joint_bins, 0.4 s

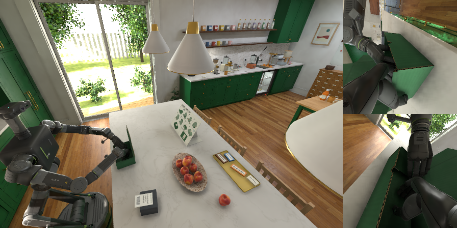R joints 56 18 -53 69 73 -66 -51, 559 -36 18, 15 -1 -99, 14 99 1, 32, tips 15 23 124, 21 70 125, 4 70 126, -13 70 121, -28 72 109. L joints 43 32 -48 96 49 -47 -56, 571 92 47, 70 6 -71, -8 100 0, 46, tips 15 -16 124, 21 -78 125, 4 -78 125, -12 -78 122, -27 -80 109. Torso joints 379. Base. Camera 658 -1024 1042, 29 80 -53, 94 -35 -1

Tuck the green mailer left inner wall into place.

128 128 128 128 128 128 128 91 128 128 128 128 128 128 128 128 128 128 128 128 128 128 128 125 132 129 131 128 133 126 114 128 129 128 128 128 128 128 133 128 128 133 128 128 133 128 128 128 128 128
